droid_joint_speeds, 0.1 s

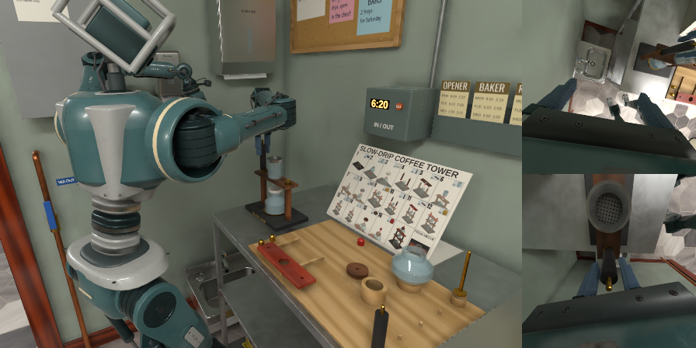R joints 94 6 -90 56 -87 92 149, 569 -25 245, 0 1 -100, -99 16 0, 35. L joints 136 45 -130 97 -60 66 -164, 511 226 348, 24 -19 -95, -40 -91 8, 110. Torso joints 439. Base. Camera -385 -722 566, 76 56 -33, 59 -81 -2

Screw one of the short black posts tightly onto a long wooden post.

[-0.02, 0.00, 0.03, -0.02, -0.01, 0.03, -2.06, 0.68, 0.00, 0.00, 0.00, 0.00, 0.00, 0.00, 0.01, 0.00, 0.000, 0.000, 0.000, 0.00]
